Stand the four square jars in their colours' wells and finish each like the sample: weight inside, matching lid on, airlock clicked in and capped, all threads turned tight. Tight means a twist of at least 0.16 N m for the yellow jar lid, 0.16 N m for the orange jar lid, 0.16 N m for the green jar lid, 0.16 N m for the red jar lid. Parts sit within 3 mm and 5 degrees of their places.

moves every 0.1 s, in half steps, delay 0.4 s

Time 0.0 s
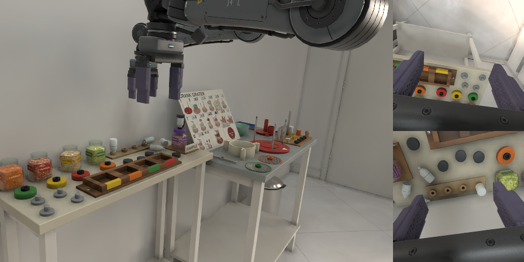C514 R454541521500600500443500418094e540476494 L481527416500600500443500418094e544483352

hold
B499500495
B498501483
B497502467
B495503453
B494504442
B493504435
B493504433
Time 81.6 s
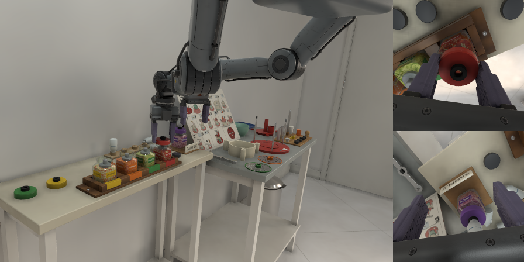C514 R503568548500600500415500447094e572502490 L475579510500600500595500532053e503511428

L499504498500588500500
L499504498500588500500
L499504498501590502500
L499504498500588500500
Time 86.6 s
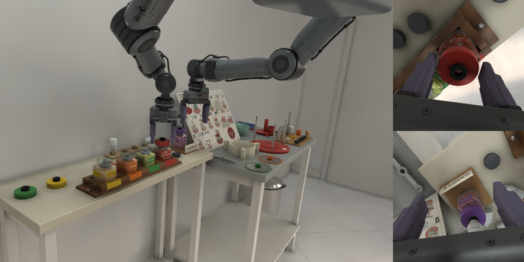C514 R503568548500600500415500447094e572502490 L475581510500600500600500501062e462489440

L500500500500396500500
L500500500501394502500e522526485
L500500500501394502500
L500502500500396500500
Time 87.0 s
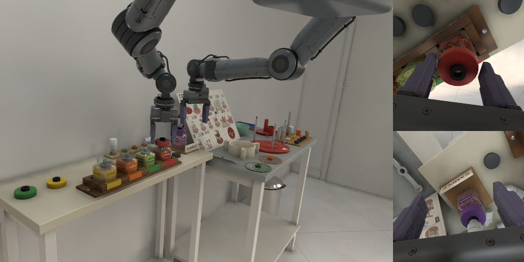C514 R503568548500600500415500447094e572502490 L475580510500600500598500522062e463490440

L498500501500396500500
L500500500500394500500
L502502499500394500500
L500500500501394502500e534530482
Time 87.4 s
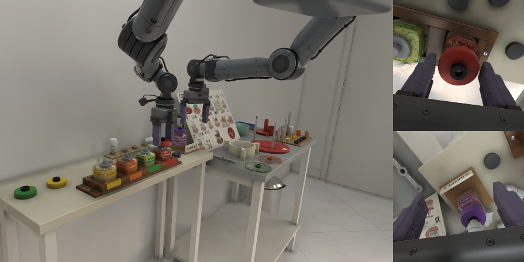C514 R503568548500600500415500447094e572502490 L475580510499600500551500586062e467495437

L501500502501396502500
L500502500500396500500
L500500500502396499500
L500500500501394502500
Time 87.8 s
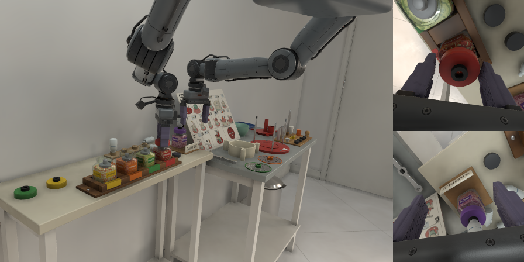C514 R503568548500600500415500447094e572502490 L475580510500600500463500593062e472499435

L500500500501394502500
L501500502501396502500
L500500500500396500500
L500500500502396499500
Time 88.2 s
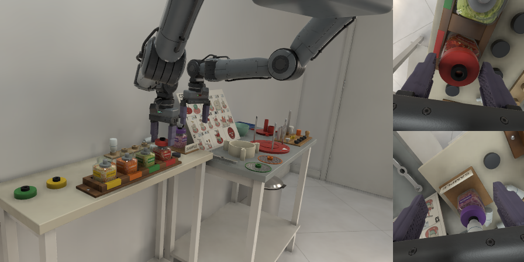C514 R502568548500600500415500447094e572503490 L475580510500600500407500537062e481506431

L500500500501398502500
L500500500501398502500
L501500502501396502500
L500500500501394502500
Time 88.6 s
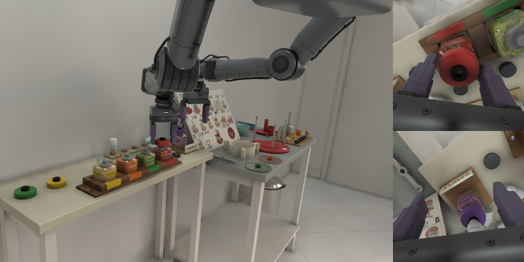C514 R503568548500600500415500447094e572503490 L475580510500600500410500457062e489510426

L501498502501396502500
L500500500500396500500
L500502500500396500500
L500500500501396502500
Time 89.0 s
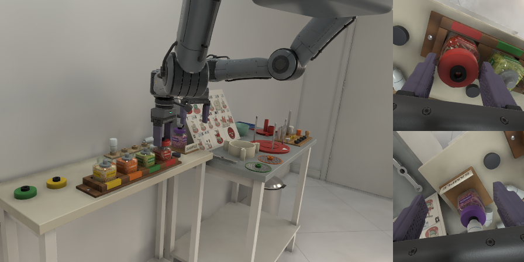C514 R503568548500600500415500447094e572503490 L475580510500600500470500405062e495512423

L500500500501396502500
L500500500501396502500
L498500501501396502500
L500500500500396500500e510494513
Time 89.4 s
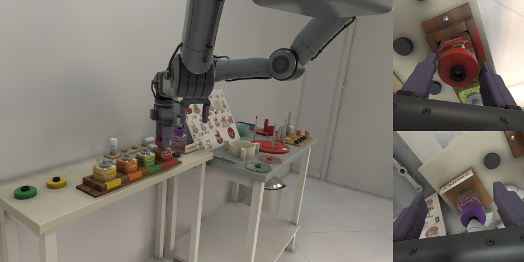C514 R503568548500600500415500447094e572503490 L475580510500600500548500412062e498513424

L500500500500396500500
L499500498501412502500
L501500502501454502500
L500500500500488500500
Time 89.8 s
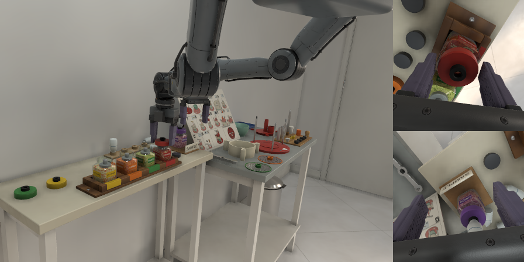C514 R503568548500600500415500447094e572503490 L475580510500600500597500475062e502512426

hold
hold
L500500500498500501460
L500500500498500501460
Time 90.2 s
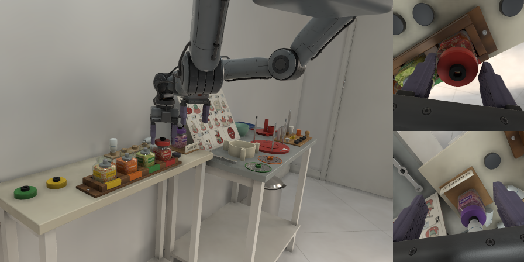C514 R503568548500600500415500447094e572502490 L475581510499600500597500526062e504510429

L500500500500500500460
L500500500
L500500500500502500460
L500500500500502500490
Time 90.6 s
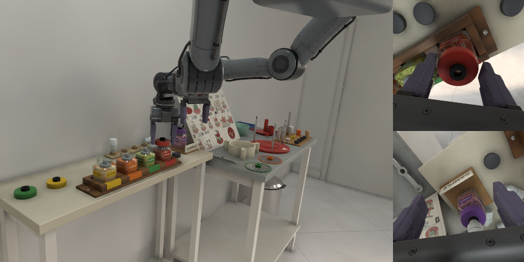C514 R503568548500600500415500447094e572502490 L475580510499600500597501526062e504510429

L500500500500516500490
L500500500500556500490
L500502500500590500500
L500502500500604500500
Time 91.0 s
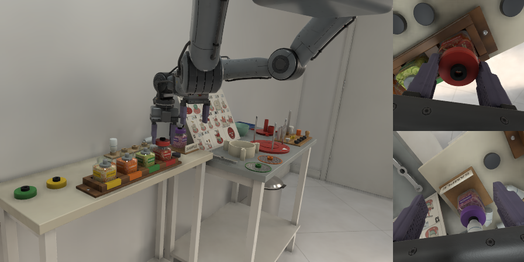C514 R503568548500600500415500447094e572502490 L475580510499600500597501526053e504510429

L500502500500604500500
L502502499500604500500
L502502499500602500500
L502502499498602501500
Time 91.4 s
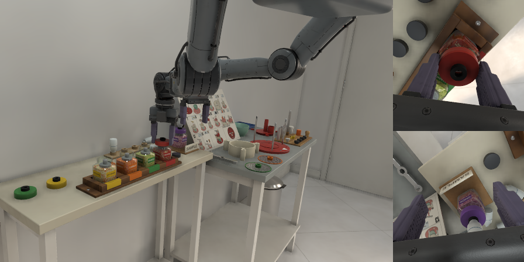C514 R502568548500600500415500447094e572502490 L475580510499600500597501477053e502511427

L502502499497602499500
L502502499497602499500e479498499
L502502499500602500500
L501502497500604500500
